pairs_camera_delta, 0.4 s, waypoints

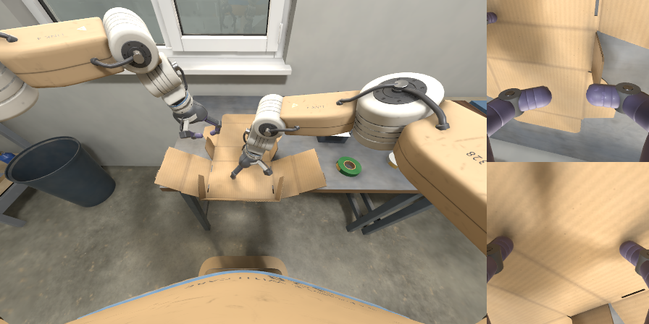R 6 27 633, -18 41 90, -75 53 -39, 93, tips 0 -56 146, 0 54 147. L -121 -89 550, 23 39 89, -97 16 19, 26, tips 0 23 130, 0 -20 130. Base. Head 0 52. Camera 537, 0 -61 -79

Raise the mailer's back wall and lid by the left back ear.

R: position x=-1 y=+10 z=+10 rotation rx=+0.5 ry=-0.1 rz=+0.7 grip=+3 thumb thumb_x=+0 thumb_y=+0 thumb_z=+0 index index_x=+0 index_y=+3 index_z=+0 | L: position x=-16 y=-13 z=+102 rotation rx=+10.4 ry=-10.7 rz=+8.9 grip=-10 thumb thumb_x=+0 thumb_y=-4 thumb_z=-2 index index_x=+0 index_y=+9 index_z=-3 | base forward=+0 left=+0 turn_left=+0.0 | head pan=+0.0 tilt=-0.2
